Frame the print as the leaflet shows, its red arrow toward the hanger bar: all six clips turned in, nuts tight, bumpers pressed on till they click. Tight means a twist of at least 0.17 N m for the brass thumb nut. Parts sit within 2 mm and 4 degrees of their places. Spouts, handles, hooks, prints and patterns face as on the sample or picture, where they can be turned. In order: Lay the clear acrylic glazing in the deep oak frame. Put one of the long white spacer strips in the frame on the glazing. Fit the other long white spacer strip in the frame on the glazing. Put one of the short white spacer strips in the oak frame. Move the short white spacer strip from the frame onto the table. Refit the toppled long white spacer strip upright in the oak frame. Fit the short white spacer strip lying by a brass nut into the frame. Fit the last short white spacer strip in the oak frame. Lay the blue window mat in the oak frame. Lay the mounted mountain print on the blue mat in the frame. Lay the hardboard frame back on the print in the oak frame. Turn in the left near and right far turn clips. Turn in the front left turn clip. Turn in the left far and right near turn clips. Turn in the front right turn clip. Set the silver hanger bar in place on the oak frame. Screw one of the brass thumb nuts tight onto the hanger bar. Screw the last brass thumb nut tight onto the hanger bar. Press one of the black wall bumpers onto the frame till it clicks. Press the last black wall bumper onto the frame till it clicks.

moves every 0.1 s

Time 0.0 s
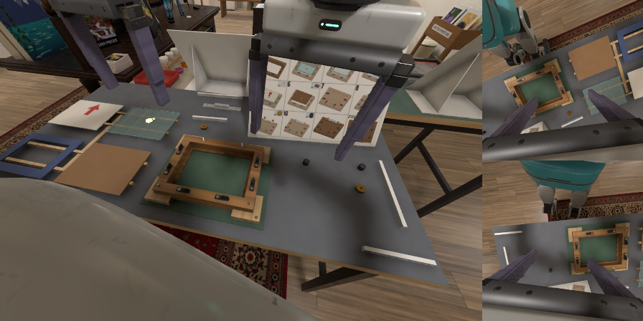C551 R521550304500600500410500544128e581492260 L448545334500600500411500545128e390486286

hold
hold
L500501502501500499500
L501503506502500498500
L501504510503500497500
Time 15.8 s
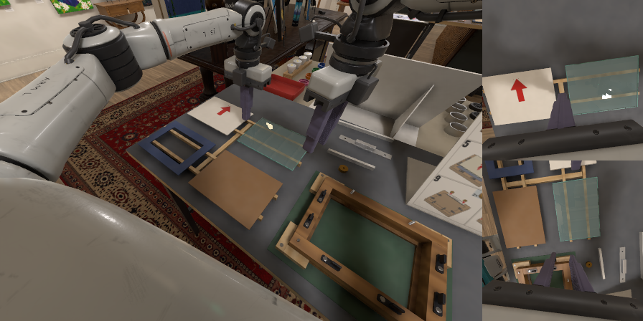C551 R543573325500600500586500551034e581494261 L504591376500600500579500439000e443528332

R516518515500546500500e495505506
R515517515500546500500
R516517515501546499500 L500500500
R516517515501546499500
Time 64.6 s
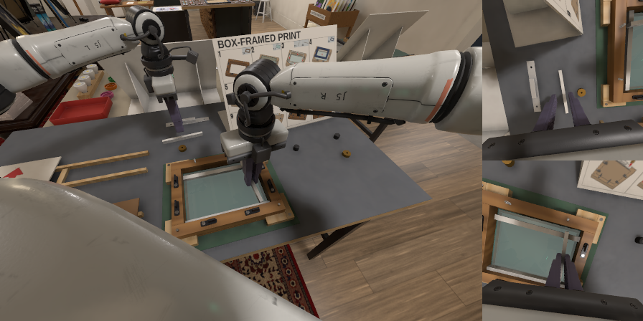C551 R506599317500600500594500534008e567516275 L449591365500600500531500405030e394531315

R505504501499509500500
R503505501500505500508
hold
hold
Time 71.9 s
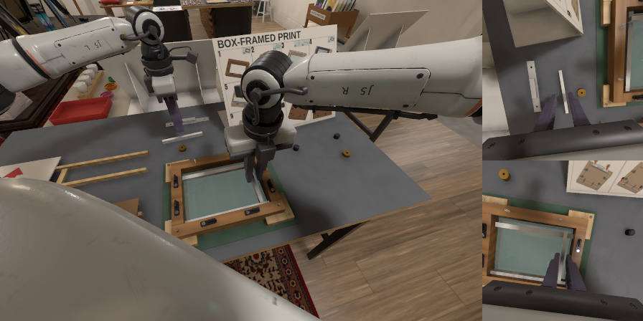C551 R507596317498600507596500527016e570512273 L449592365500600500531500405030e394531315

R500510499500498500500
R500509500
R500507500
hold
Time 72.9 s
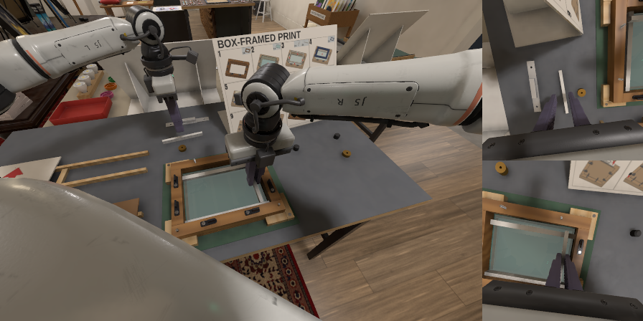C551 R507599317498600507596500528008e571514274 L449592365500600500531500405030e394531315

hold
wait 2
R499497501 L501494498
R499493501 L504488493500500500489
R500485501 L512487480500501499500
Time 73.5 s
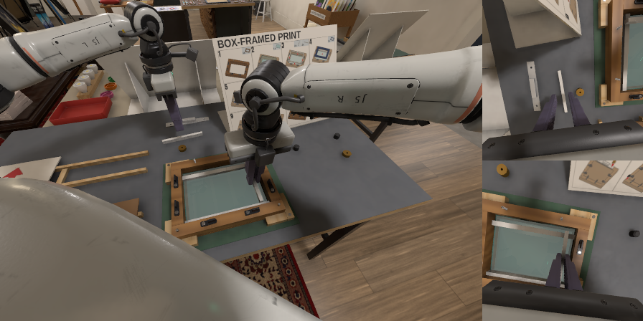C551 R507598317498600507596500528008e570513273 L450589364500600500531500405030e394531315

R502479501 L520490467
R511477500499501500500 L526494456500502500500
R523479499498501500500e515487491 L530498449
R539487498497501499500 L532500447499502500500
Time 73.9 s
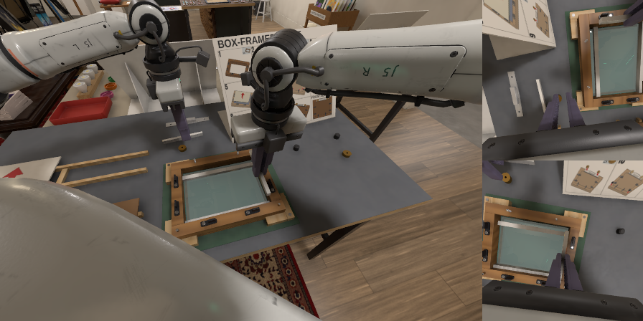C551 R512588317498600506596500527008e574508271 L461586346500600501528501404019e393530314

R550496498496501499500 L532500448499503500500
R553504498496501499500 L528503454
R550511498497501499500 L522506463499501500500
R538520498498501499500 L514510478e508497506
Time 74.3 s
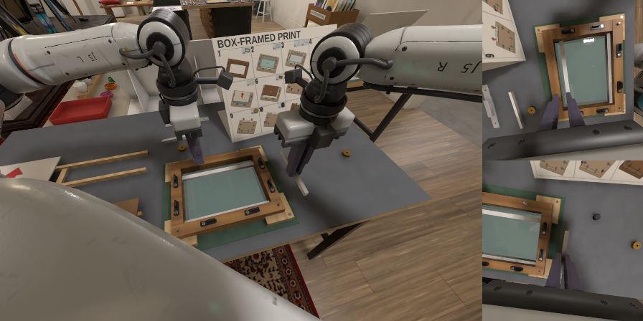C551 R534589317499600501597501526008e588509265 L473587326500600501526501403019e399530318

R526527499 L506512491e503499502
R514529500 L502511498e501504501
R506525500 L500508500
R501516500 L500504500
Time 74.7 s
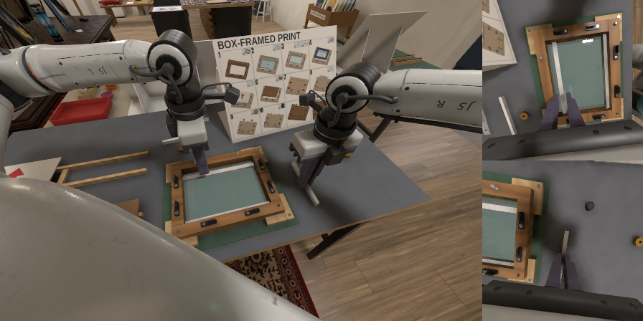C551 R542602316500600500597500525008e593516264 L474593323500600500525500403019e400531319

R500509500500500500522 L500502500
R500503501
hold
hold
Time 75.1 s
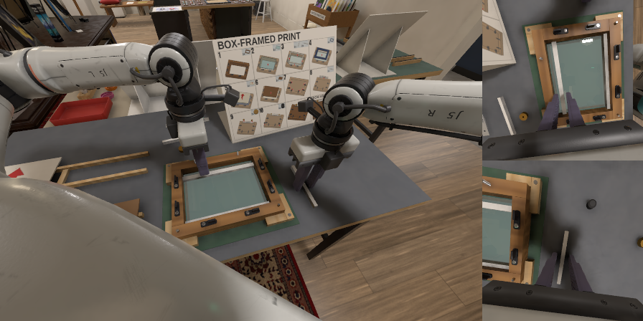C551 R542604316500600500597501525030e593517264 L474593323500600500525500403019e400531319

hold
hold
R500495500 L500501500
R500490500 L500504501500501500500
R500483500 L500508501
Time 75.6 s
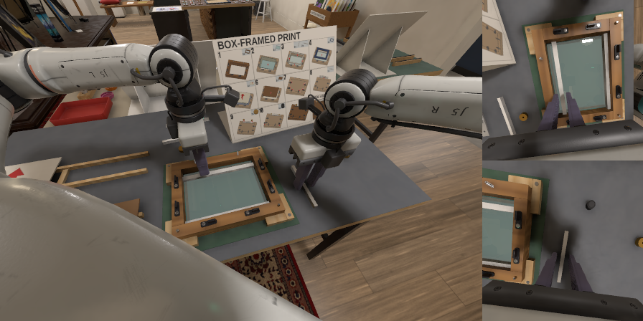C551 R542602316500600500597500525030e593516264 L474594323500600500525500403019e400532319

R500477500 L499512501
R500475500 L499514501
R500476500 L500514501
R500482500 L500510500
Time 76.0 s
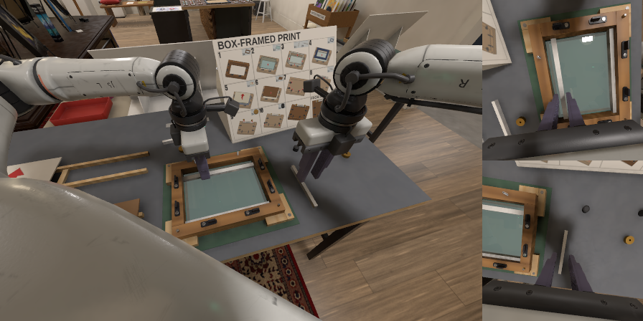C551 R542592316500600500597500526030e593511262 L474599324500600500525500403019e399534319

R500487500 L500506500
hold
R500499500
R500500500 L500500500500500500490
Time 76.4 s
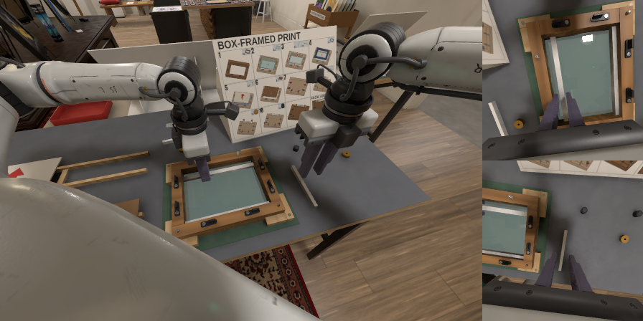C551 R542588316500600500597500526030e593510262 L474601324500600500525500403019e399534319

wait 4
L500500500500500500497
hold
hold
R499497500500502501500 L500497500
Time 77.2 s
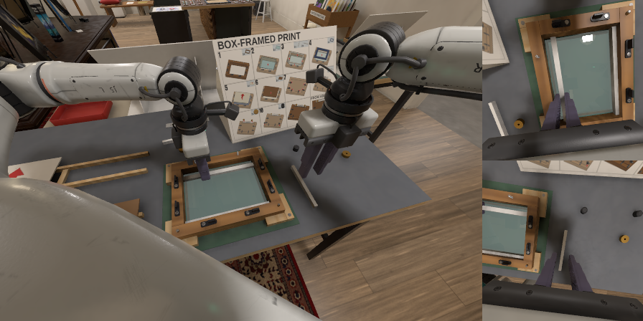C551 R542588316500600500597500525030e593510262 L474601324500600500525500403011e399534319

R496493500499504504500 L500494500
R493490500498508509500 L501490500
R491489500498511512500 L501486500
R489488501498513514500 L500484500
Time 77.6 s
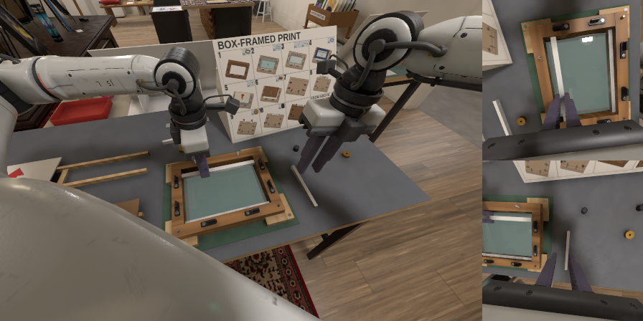C551 R539584316488599498598512514030e596511260 L474597324500600500525500403011e399533319

R487488501499514516500 L500485500
R488489500499514516500 L500485500
R488489500500514515500 L501485500
R488489500501514515500 L503486499498498500500
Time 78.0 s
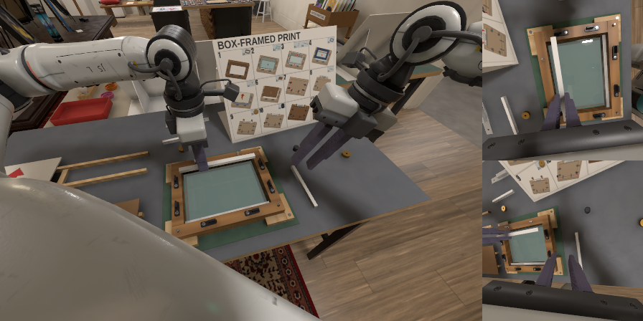C551 R534579317465594503593535493030e603514255 L474590324500600500525500403011e400531319

R488489500502514516500 L508487497496495499500
R488490501503514516500 L516489495492491497500
R488489501504513515500 L523491493488487496500e512496507
R488489500505513514500e516504479 L526493491486484494500
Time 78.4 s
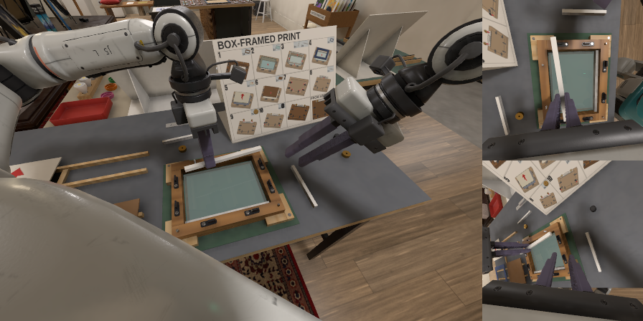C551 R528574317446582517579557476030e612518247 L481585322505599488537488408011e404529322

R489490500505513514500e514503480 L528493491486483493500
R491491500504510511500e511505485 L528492491487483492500
R494495500502506507500 L529493491488483491500
R497498501501503503500 L528494491488483490500
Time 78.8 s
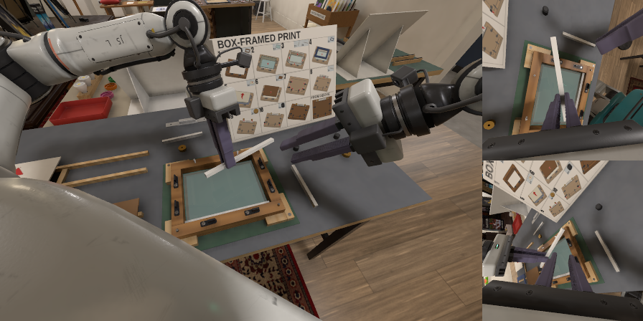C551 R524570317437571530564570469030e616519240 L493581318521594472556465425011e406530323

L528493491488483490500
R500500500 L528492491489483489500
L528493491490483488500
L527493491491483487500
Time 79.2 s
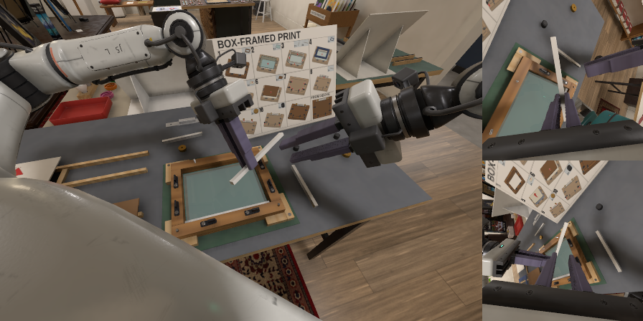C551 R524570317437571531564570469030e617519240 L506578313544583465565444450011e403534321

L526493492492484487500
L520495494495488490500
L514497496497492494500
R498502500 L507498498498496497500
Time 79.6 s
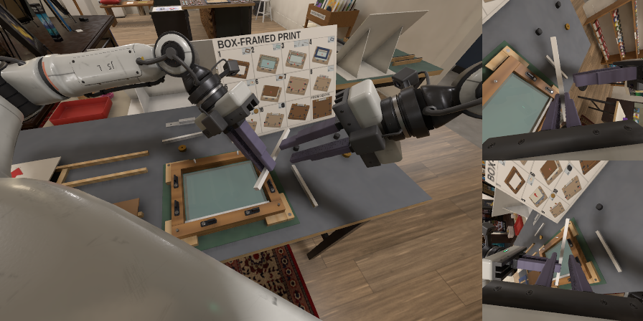C551 R524570317437571531564570469030e617519240 L515576310562572468564430468011e400536319

R496504501 L502499499499499498500
R494507503
R493509504
R492510504
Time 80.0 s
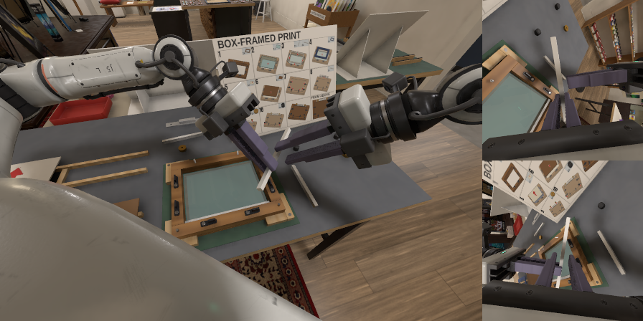C551 R522573318437571531564570469030e615520242 L516576310564570468563429469011e399536319

R492509504
R493507504
R496505503501500500477
R498502501
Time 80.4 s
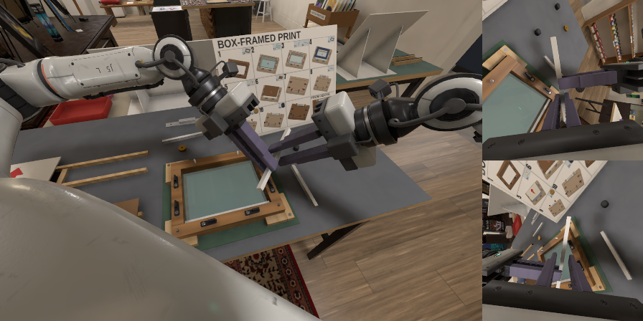C551 R519576320437571531564570469030e614521245 L516576310564570468563429469011e399536319

hold
hold
hold
hold
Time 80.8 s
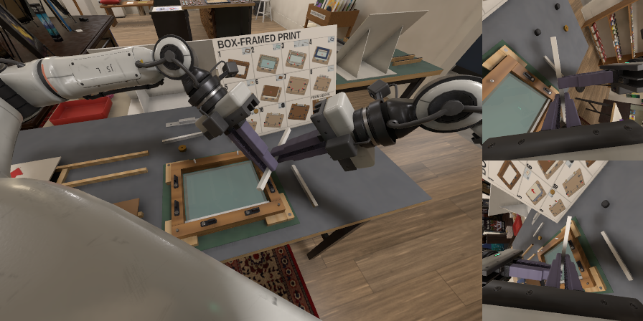C551 R519576320437571531564571469008e614521245 L516576310564570468563429469011e399536319

hold
hold
L499500500500500500519
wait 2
L500500500
hold
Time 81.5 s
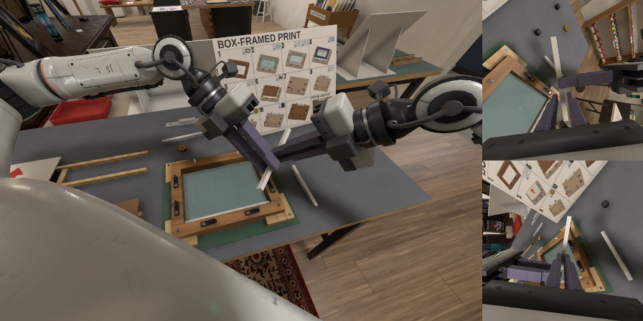C551 R519576320437571531564571469008e614521245 L516576310564570468563429469030e399536319

hold
hold
hold
L497496502
L493492504
